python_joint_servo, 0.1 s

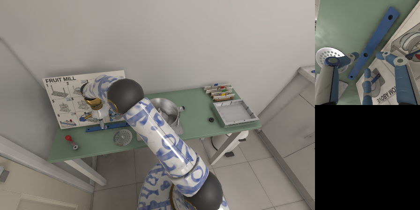R joints -37 50 1 76 -1 55 39, 504 347 867, -1 0 -100, 100 -1 -1, 48, tips 0 -32 146, 28 16 147, -28 16 147. Torso joints 529. Base. Head -11 50. Camera 16 137 1549, 63 -12 -77, -19 -98 0
arm.servo_j([-0.646, 0.874, 0.023, 1.320, -0.014, 0.956, 0.680])
arm.gripper.move(0.048)
arm.move_thumb(0.000, -0.032, 0.146)
arm.move_index(0.028, 0.016, 0.147)
arm.move_middle(-0.028, 0.016, 0.147)
torso.move(0.529)
base.move(0.000, 0.000, 0.000)
head.move(-0.190, 0.873)

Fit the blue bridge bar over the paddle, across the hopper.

arm.servo_j([-0.640, 0.911, 0.023, 1.312, -0.014, 0.928, 0.674])
